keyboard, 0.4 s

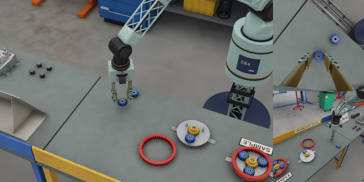R -83 1416 1378, 0 100 0, 99 0 14, 49. Camera 1479, 0 70 71, 100 1 0

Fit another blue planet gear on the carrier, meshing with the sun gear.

> d68 r35 s30 q8 x10
